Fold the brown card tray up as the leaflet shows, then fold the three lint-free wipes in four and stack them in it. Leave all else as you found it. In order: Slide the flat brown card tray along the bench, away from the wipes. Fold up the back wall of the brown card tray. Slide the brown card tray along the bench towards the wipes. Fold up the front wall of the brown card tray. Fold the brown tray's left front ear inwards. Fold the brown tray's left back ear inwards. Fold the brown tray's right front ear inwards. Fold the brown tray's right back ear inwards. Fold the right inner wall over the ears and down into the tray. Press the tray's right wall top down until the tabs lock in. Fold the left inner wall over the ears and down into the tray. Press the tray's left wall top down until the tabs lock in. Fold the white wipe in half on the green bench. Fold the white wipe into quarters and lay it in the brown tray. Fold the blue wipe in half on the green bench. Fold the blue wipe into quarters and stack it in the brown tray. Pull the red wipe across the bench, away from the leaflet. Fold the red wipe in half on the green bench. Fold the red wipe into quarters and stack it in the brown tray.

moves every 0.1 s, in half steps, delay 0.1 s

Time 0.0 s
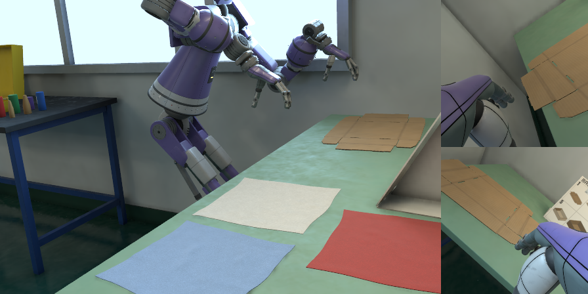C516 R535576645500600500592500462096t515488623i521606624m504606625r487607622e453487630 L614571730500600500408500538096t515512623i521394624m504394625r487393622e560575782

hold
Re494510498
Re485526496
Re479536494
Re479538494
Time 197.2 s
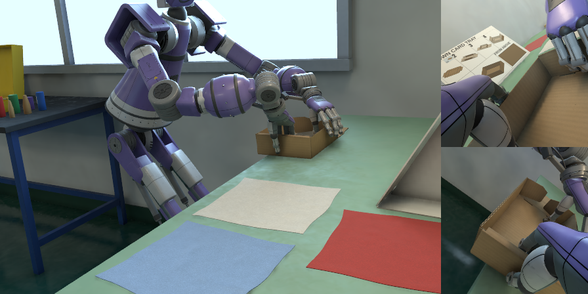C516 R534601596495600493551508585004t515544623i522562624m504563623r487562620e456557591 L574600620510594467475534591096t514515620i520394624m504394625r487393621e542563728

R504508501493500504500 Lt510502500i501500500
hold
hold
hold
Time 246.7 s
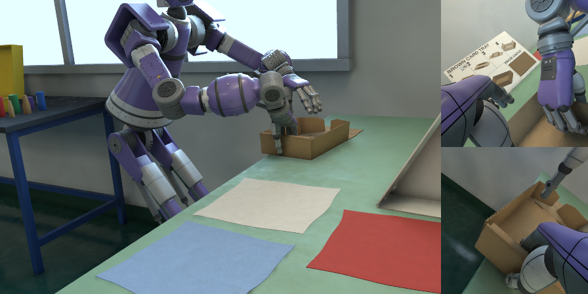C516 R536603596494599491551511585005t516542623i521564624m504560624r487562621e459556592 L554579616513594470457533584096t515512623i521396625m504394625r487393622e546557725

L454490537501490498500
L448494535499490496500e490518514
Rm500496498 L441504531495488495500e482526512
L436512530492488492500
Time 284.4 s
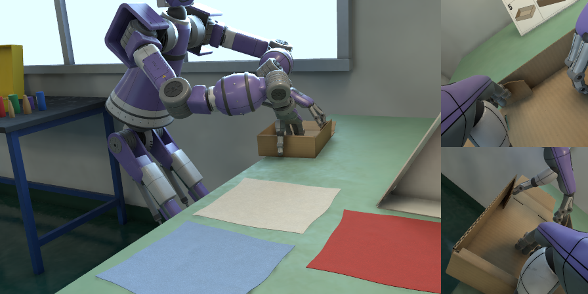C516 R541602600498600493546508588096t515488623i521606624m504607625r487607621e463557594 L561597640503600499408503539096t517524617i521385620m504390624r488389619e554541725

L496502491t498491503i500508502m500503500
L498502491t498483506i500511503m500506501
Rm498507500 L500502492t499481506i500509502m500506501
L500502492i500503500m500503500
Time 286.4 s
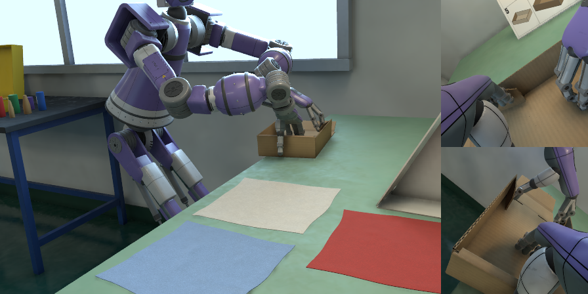C516 R541602600498600493546508588096t515488623i521606624m504607625r487607621e463557594 L559595636503600499408503539096t515516621i521394624m504390623r488388619e553541720

L501446502500502500500t503519487i500478484m500483488r500483487
Rm498507501 L504454514499514498500t500513487i500483485m500489491
L507464527499526496500t496506493i500491492m500493494r500495495
L512476547497532495500t498501497
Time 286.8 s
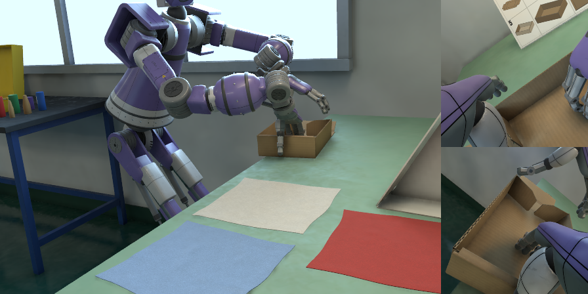C516 R541602600498600493546507588096t515488623i521606624m504607626r487607621e463556594 L559585638505600498411505545096t517536607i521372608m504372610r488370605e555536722

L514482562495532495500t499500500e510476598
L514488568495532496500
L512494568495534496500
Rm497507499 L508500567495534496500
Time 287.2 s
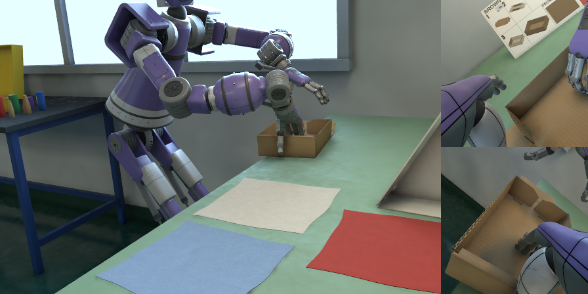C516 R541602600498600493546507588096t515488623i521606624m504606626r487607621e463556594 L561581650508599493424510564096t515536606i521370607m504370608r488369604e557532740

L502504565495532496500
L496506565495532496500
L492508566492532498500
Rm498507498 L491510568492534498500
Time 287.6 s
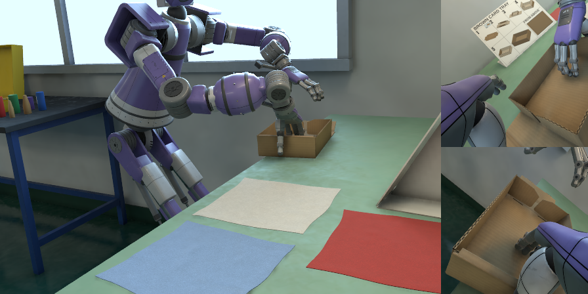C516 R541602600498600493546507588096t515488623i521606624m504606626r487607621e463556594 L561581664509599487442516580096t515536606i521370607m504370608r488369604e552529762

L491512568492534498500
Rm498507499 L493514569494534498500
L493514569494534498500
L499514564494532498500
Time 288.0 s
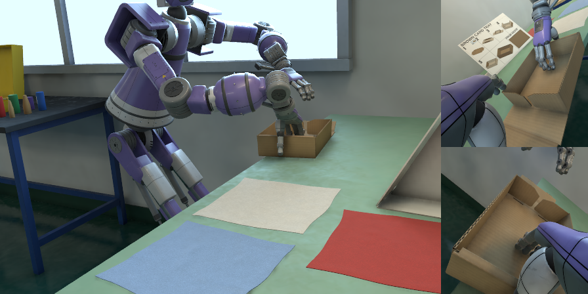C516 R541602600498600493546508588096t515488623i521606624m504607624r487607621e463556594 L559584678507598480464521591096t515536606i521370607m504370608r488369604e543524780

R499518502 L504514559494528498500
L510516555494526498500
L514516547494522498500
Rm498506501 L517516544496520501500
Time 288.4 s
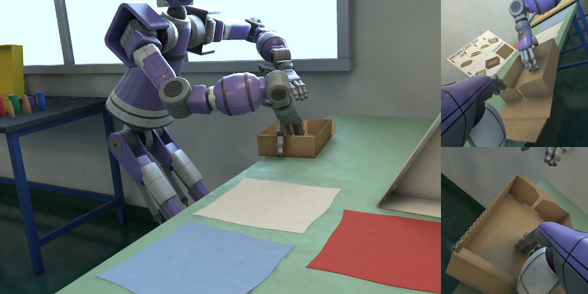C516 R541602600498600493546508588096t515488623i521606624m504607624r487607621e463556594 L559586690504597475483526595096t515536606i521370607m504370608r488369604e535520791

L516518546496520501500
L519524551494522500500
L521530558494526500500
Rm498507500 L521536558494528500500
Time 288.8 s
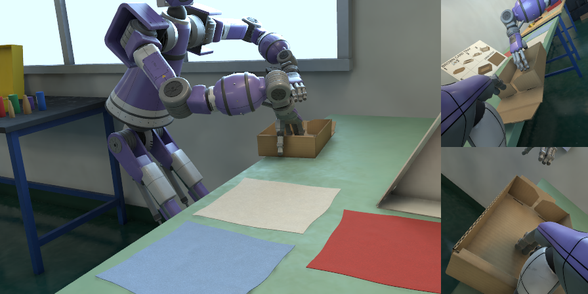C516 R541602600498600493546507588096t515488623i521606624m504606625r487607621e463556594 L562590700500596471497529596096t515536606i521370607m504370608r488369604e531519794

L520544554494530500500
R500520500 L518558538494528500500
L514570523496524501500e532526467
L512578510498518499500e534534462
